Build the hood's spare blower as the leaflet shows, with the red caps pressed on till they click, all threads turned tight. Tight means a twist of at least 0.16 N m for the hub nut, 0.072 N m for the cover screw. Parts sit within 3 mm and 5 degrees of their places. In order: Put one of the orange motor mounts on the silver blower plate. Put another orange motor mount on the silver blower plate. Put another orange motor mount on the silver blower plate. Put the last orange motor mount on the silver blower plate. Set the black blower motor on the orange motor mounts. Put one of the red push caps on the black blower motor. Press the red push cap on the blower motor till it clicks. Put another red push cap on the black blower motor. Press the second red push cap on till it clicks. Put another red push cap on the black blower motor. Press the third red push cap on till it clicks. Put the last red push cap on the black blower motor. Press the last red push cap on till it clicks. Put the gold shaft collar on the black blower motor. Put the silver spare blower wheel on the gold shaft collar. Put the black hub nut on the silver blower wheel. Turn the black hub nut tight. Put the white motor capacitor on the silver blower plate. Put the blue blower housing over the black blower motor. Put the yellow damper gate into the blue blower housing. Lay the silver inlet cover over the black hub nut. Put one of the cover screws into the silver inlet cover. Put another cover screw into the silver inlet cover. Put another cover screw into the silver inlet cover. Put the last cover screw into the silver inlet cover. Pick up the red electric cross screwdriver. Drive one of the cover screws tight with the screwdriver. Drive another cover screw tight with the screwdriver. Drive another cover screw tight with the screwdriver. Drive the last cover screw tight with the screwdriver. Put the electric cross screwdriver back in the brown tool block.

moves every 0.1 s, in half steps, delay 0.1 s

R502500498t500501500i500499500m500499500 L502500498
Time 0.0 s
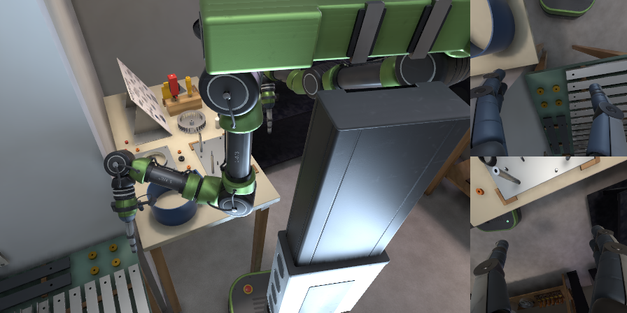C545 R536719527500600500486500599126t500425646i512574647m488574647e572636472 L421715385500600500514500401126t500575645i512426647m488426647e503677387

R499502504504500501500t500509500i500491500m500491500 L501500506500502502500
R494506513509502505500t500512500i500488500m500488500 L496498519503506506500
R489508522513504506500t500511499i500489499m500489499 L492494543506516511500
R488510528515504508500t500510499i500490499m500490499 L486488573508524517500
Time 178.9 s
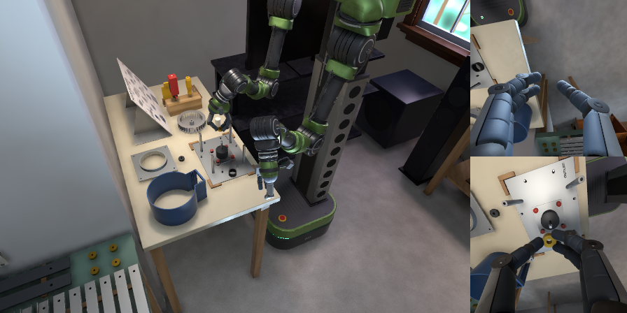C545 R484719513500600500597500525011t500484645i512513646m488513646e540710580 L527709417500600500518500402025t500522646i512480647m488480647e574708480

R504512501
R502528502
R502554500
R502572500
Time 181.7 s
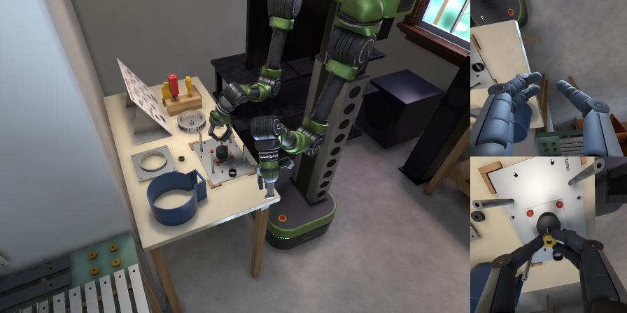C545 R485734512502600501597498525011t500484645i512513646m488513646e543711585 L527709417500600500518500402025t500522646i512480647m488480647e574708480

hold
R502502502
R502504502498500500500
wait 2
R502506502
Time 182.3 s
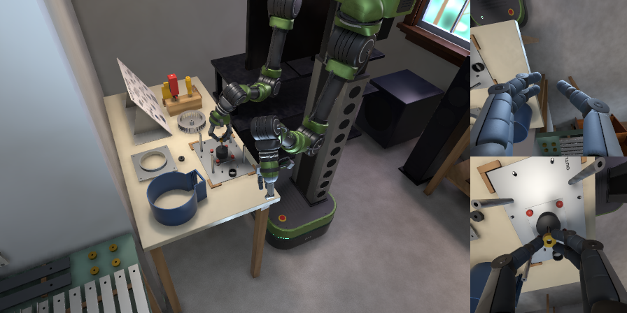C545 R485734512502600500597498525011t500484645i512513646m488513646e543712585 L527709417500600500518500402025t500522646i512480647m488480647e574708480

R502508502
R502512502
R500512502
hold
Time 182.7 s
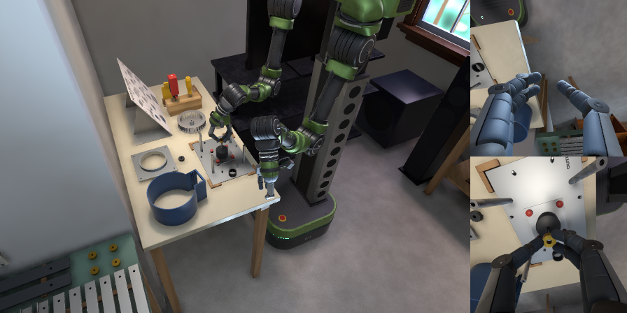C545 R485735512502600500597498525011t500484645i512513646m488513646e543712585 L527709417500600500518500402025t500522646i512480647m488480647e574708480

R501506504
hold
hold
R502502502
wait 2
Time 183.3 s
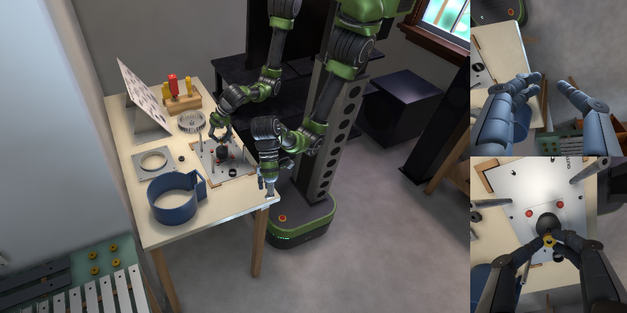C545 R485736512502600500597498525011t500484645i512513646m488513646e544712586 L527709417500600500518500402025t500522646i512480647m488480647e574708480

hold
R500512502
R500526502
R500540502
R500550502t500506498i500493497
R500550502
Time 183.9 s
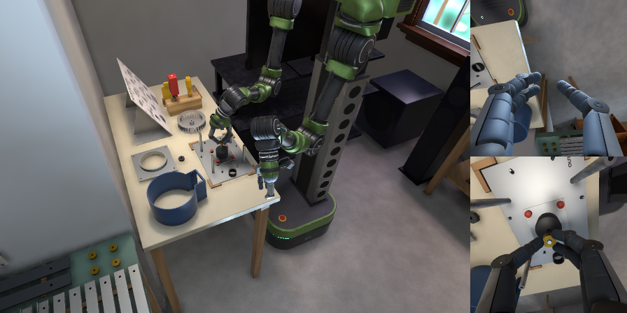C545 R485739512502600500597498525011t500484645i512513646m488513646e544712586 L527709417500600500518500402025t500522646i512480647m488480647e574708480

R500544502
R502530502
hold
hold
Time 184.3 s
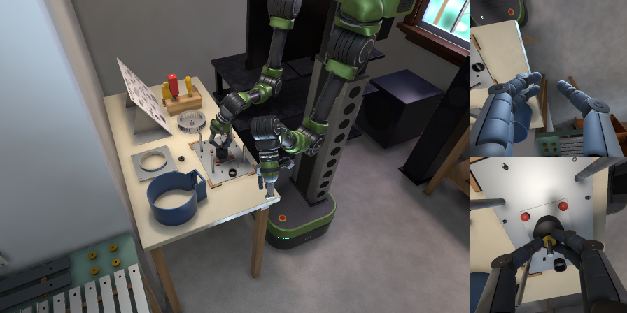C545 R485746512503600500597498525011t500484645i512512646m488513646e545712588 L527709417500600500518500402025t500522646i512480647m488480647e574708480

hold
R500502502
hold
Rt500505499i500495499m500495499
Rt500502500i500498500m500498500
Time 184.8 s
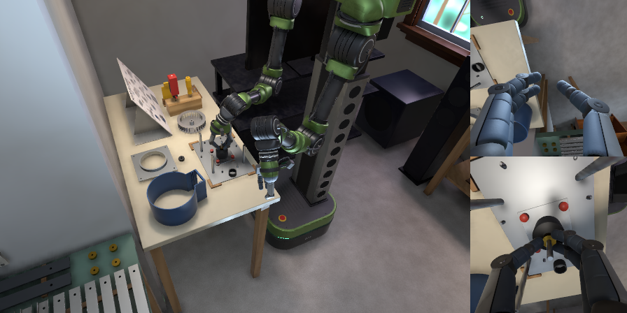C545 R485747512502600500597498525011t500484645i512512646m488512646e545712588 L527709417500600500518500402025t500522646i512480647m488480647e574708480

Rt500499500i500501500m500501500
Rt500498500i500502500m500502500
Rt500497499i500503499m500503499
Rt500496500i500504500m500504500
Rt500496500i500507500m500507500
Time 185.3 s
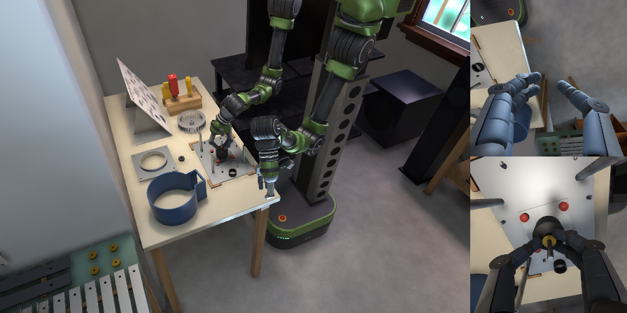C545 R485747512502600500597498525017t500481645i512515646m488515646e545712588 L527709417500600500518500402025t500522646i512480647m488480647e574708480

hold
hold
Rt500499500
hold
hold
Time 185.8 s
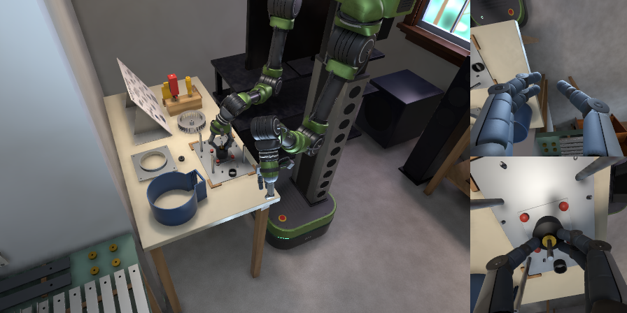C545 R485747512502600500597498525027t500477645i512521646m488521646e545712588 L527709417500600500518500402025t500522646i512480647m488480647e574708480

R500490502t500496500i500505500m500505500
R502476502
R500460502
R503450504t500498500
R500442502
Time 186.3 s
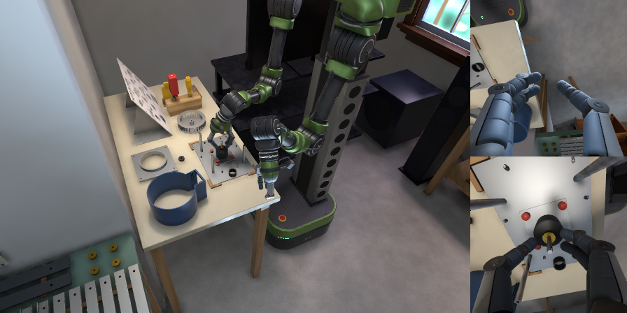C545 R485743512502600500597498525035t500474645i512526646m488526646e545712588 L527709417500600500518500402025t500522646i512480647m488480647e574708480

R501438504
R495446511
R489460522500502500500
R472480546500506502500
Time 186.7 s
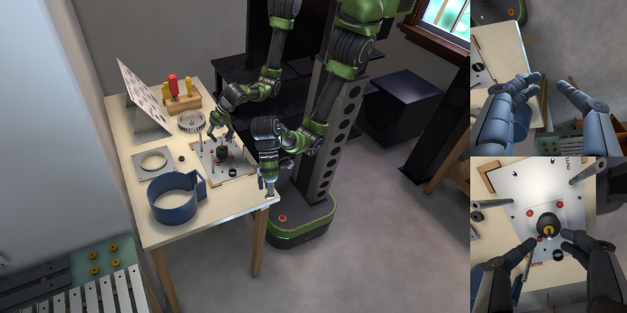C545 R485734513502600500597498525037t500473645i512526646m488526646e543712585 L527709417500600500518500402025t500522646i512480647m488480647e574708480

R455498571500512502500
R438512597500516502500
R428520613500518500500
R423520619500518502500
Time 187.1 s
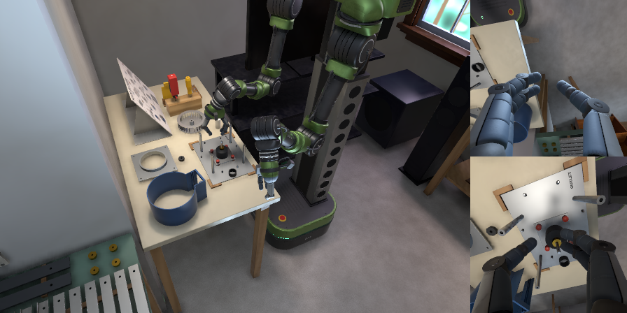C545 R478733523502600500598498519037t500473645i512526646m488526646e543712588 L527709417500600500518500402025t500522646i512480647m488480647e574708480

R422522624500520502500
R420522624500520502500
R420522624502520502500
R420522624502520502500
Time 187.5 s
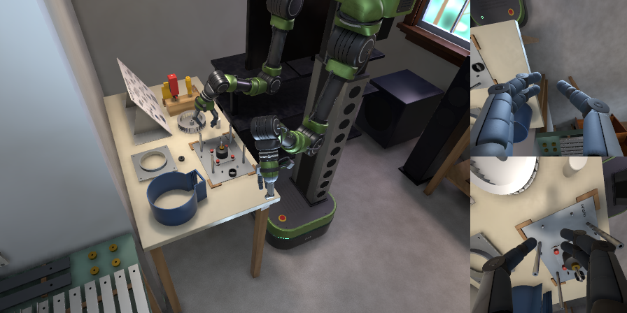C545 R465736542501600499600499508037t500473645i512526646m488526646e544713595 L527709417500600500518500402025t500522646i512480647m488480647e574708480

R420520624502520502500
R420522624500520502500
R422522622500518502500
R432530608501516504500
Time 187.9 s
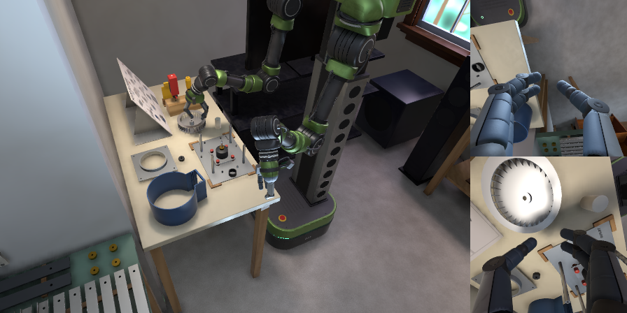C545 R452739561501600499600499497037t500473645i512526646m488526646e543713597 L527709417500600500518500402025t500522646i512480647m488480647e574708480

R444540590500514502500
R464544559
R480544533500506502500
R492530513
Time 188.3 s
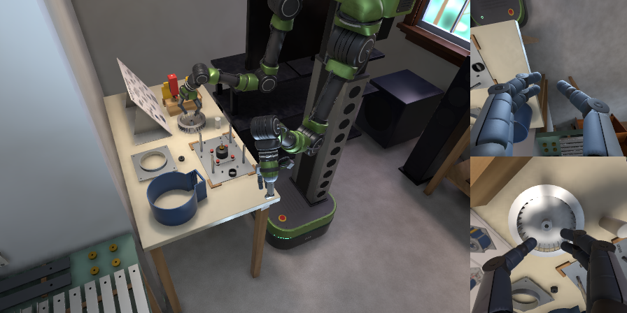C545 R443745575501600499600499490037t500473645i512526646m488526646e540713599 L527709417500600500518500402025t500522646i512480647m488480647e574708480

R499518506
hold
hold
hold
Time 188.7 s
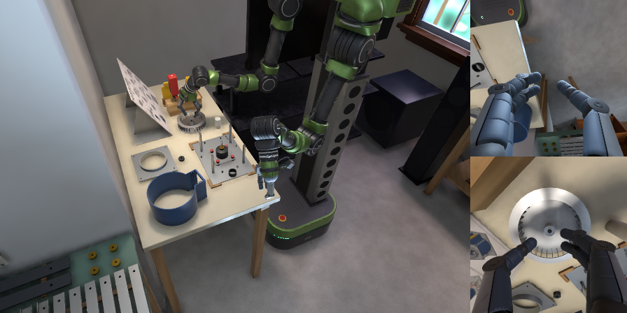C545 R442748576500600499599500490037t500473645i512526646m488526646e540713600 L527709417500600500518500402025t500522646i512480647m488480647e574708480

R502510502
R502520502502500500500
R502536502
R500548502
R500552502
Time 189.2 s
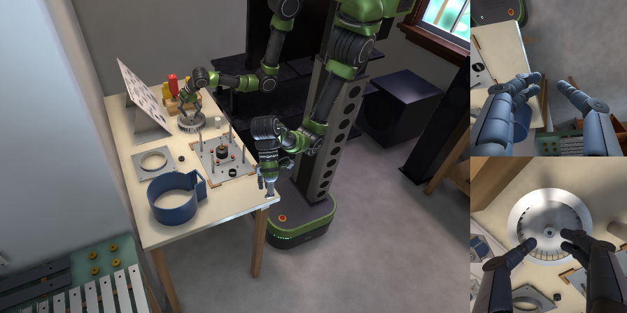C545 R443750576500600500599500490037t500473645i512526646m488526646e541713600 L527709417500600500518500402025t500522646i512480647m488480647e574708480

R500550500
R500542500
R502534500
R502522502
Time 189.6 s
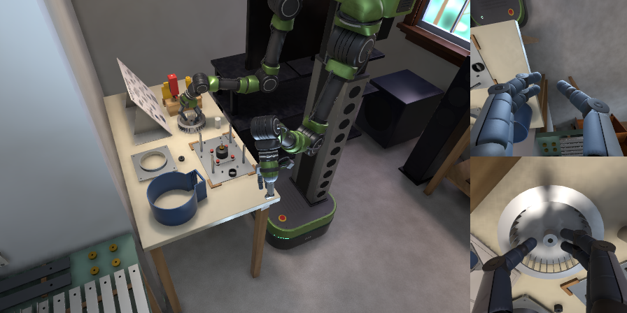C545 R442758576500600500599500490037t500473645i512526646m488526646e542713600 L527709417500600500518500402025t500522646i512480647m488480647e574708480

R502512502
hold
hold
Rt500504500i500497500m500497500
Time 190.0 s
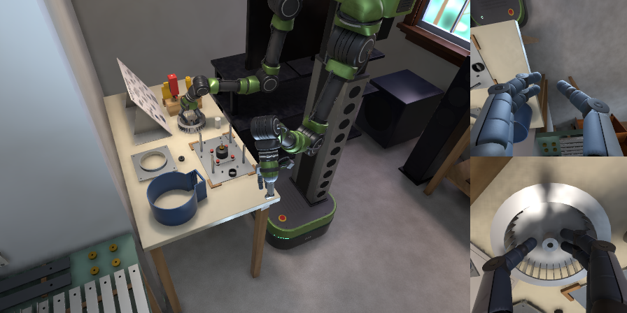C545 R442761576500600500599500490037t500473645i512526646m488526646e542713600 L527709417500600500518500402025t500522646i512480647m488480647e574708480

Ri500496500m500496500
Rt500504500m500496500
Rt500504500i500496500m500496500
Rt500504500i500496500m500496500
Rt500504500i500496500m500496500
